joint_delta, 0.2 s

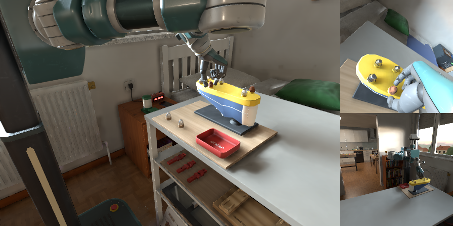R joints 101 63 -110 125 51 -69 82, 505 -202 161, -1 2 -100, 98 -19 -1, 15, tips 15 25 124, 15 68 126, 7 43 74, -10 40 66, -21 40 59. Torso joints 684. Base. Camera -50 -673 397, 54 71 -45, 79 -61 -4

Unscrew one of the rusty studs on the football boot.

R482407516475521305774501t499500500i500500500m500500500r500500500l500500500 T502 B500500500
